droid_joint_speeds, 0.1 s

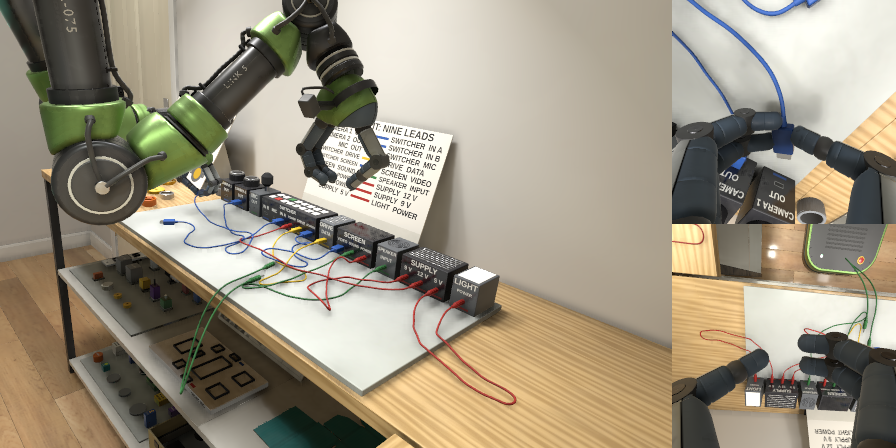R joints 16 -3 137 -37 -109 -138, 373 -371 276, -1 1 -100, -19 98 1, 25, tips 0 -22 130, 12 20 131, -12 21 131. L joints 6 15 78 -34 -102 -75, 540 322 63, 6 -7 -100, -42 90 -9, 9, tips 0 14 126, 12 -10 130, -12 -14 131. Torso joints 775. Base. Camera -99 -831 447, 68 66 -33, 71 -70 7

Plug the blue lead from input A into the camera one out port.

[0.00, 0.00, -0.01, 0.00, 0.00, 0.00, 0.80, 0.000, 0.000, 0.000, 0.000, 0.000, 0.000, 0.000, 0.000, 0.000, 0.27, 0.11, -0.18, 0.25, 0.66, -0.91, 1.00, 0.000, 0.000, 0.000, 0.000, 0.000, 0.000, 0.000, 0.000, 0.000, 0.000, 0.000, 0.000, 0.00]
